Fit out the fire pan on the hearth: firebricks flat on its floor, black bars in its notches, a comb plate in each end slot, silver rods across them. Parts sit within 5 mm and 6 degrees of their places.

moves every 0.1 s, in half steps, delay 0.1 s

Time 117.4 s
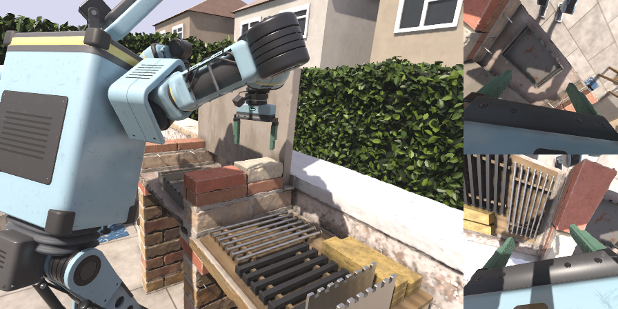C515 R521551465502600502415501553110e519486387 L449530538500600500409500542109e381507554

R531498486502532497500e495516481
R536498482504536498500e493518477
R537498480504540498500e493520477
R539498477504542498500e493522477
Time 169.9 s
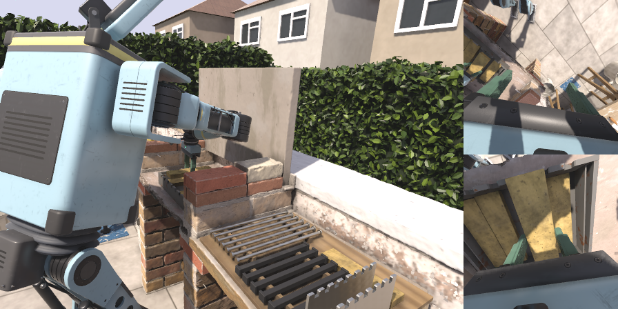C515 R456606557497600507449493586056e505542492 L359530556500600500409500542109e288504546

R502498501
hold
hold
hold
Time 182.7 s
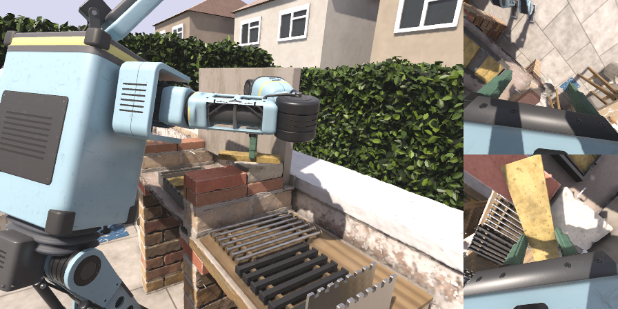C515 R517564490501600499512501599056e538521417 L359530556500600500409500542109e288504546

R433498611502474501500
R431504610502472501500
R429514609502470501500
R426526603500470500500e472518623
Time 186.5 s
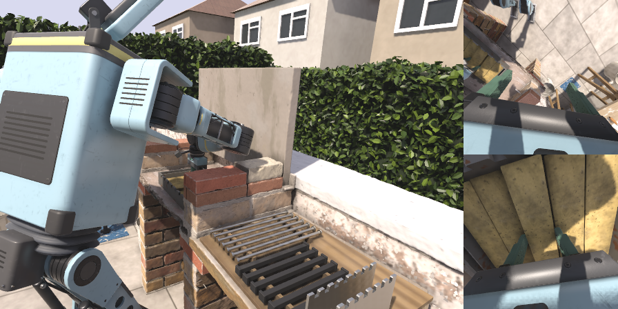C515 R465620551501600500449500586056e507551487 L359530556500600500409500542109e288504546

R500504500
hold
hold
R500500500500500500510
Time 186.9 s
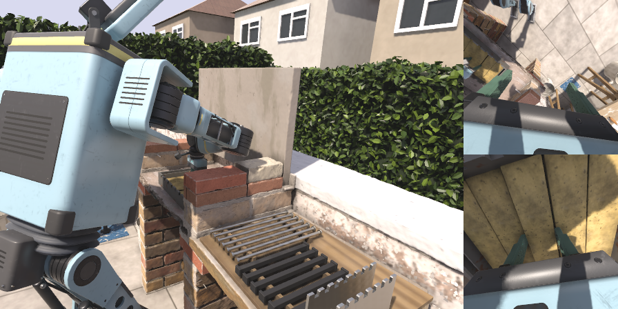C515 R465621551501600500449500586056e507552487 L359530556500600500409500542109e288504546

R500500500500500500507
hold
hold
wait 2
R500478500500500500463
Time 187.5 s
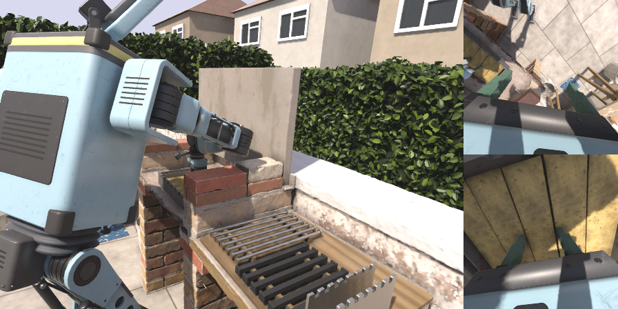C515 R465621551501600500449500586063e507552487 L359530556500600500409500542109e288504546

R501450498e512472503
R506416494e523456500
R515396483e533450491
R537396464e549452471
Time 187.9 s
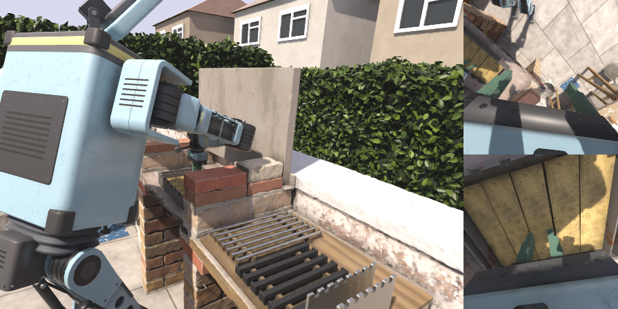C515 R466608550501600501449500586026e511544486 L359530556500600500409500542109e288504546

R558404444e563454448
R572420428e569460429
R579430421e567462417
R582436418497498501500
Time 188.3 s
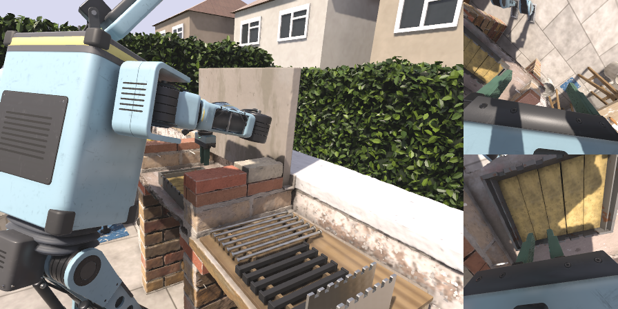C515 R479588538501600501450499586026e526535472 L359530556500600500409500542109e288504546

R582434418
R583442414
R581448408
R581458401
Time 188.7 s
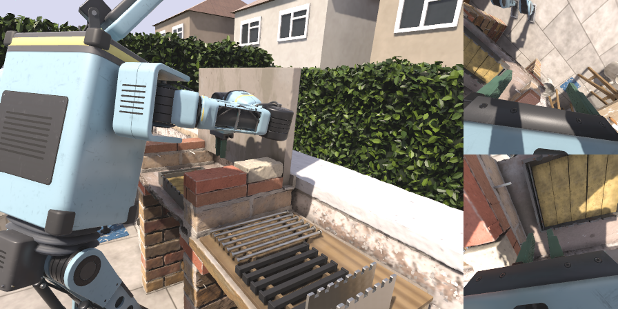C515 R496575520500600500449500586026e536528449 L359530556500600500409500542109e288504546

R576470398
R572482392
R569492390
R564504387
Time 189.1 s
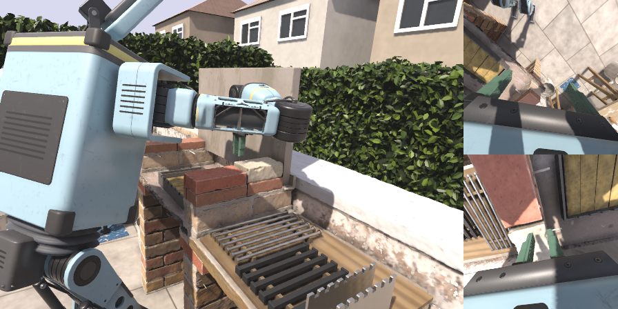C515 R513569497500600500449500586026e538523420 L359530556500600500409500542109e288504546

R559514386
R553526385
R546538386500498500500
R538552388e440468389
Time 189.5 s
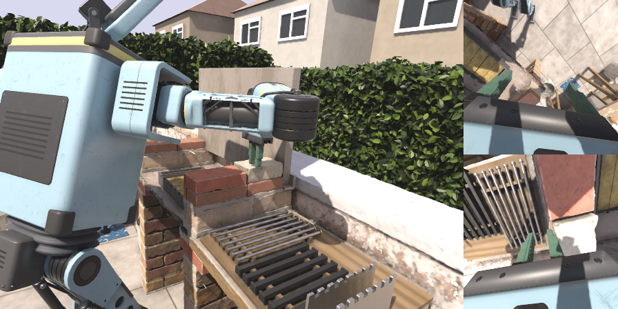C515 R526573472501600500449500586026e529515391 L359530556500600500409500542109e288504546

R532562389e438474408
R528568393e438472420
R525572394e442470436
R524572396e449472449
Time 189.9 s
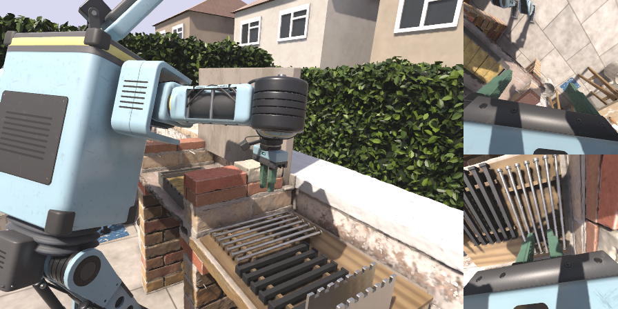C515 R532585451501600500448501585026e519511377 L359530556500600500409500542109e288504546

R523572398e456478460
R522568406
R520560419
R512548447
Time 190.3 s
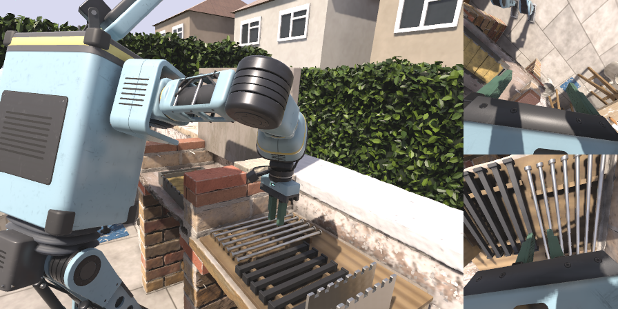C515 R537600429501600499447501585026e510506368 L359530556500600500409500542109e288504546

R506538474
R502530492
R501520498
hold
